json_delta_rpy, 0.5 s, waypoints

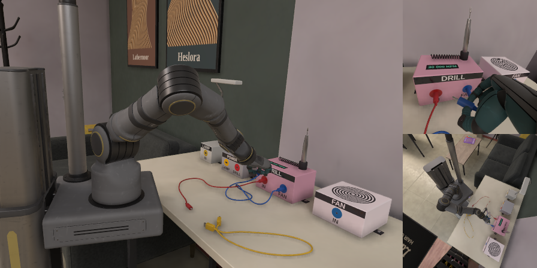R 536 81 100, 21 52 -83, 93 -37 0, 3, tips 15 27 90, 15 48 91, 6 38 53. Base. Camera 75 -759 460, 27 93 -23, 96 -27 4

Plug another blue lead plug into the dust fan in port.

{"arm": {"position": {"x": 84.8, "y": -200.8, "z": -34.4}, "rotation": {"roll": -1.3, "pitch": 0.2, "yaw": -34.6}, "grip": 0.00, "thumb": {"thumb_x": 0.9, "thumb_y": 6.7, "thumb_z": -3.0}, "index": {"index_x": 1.1, "index_y": -6.9, "index_z": -3.4}, "middle": {"middle_x": 0.0, "middle_y": 0.0, "middle_z": -0.1}}, "base": {"forward": -0.1, "left": 0.1, "turn_left": 0.0}}
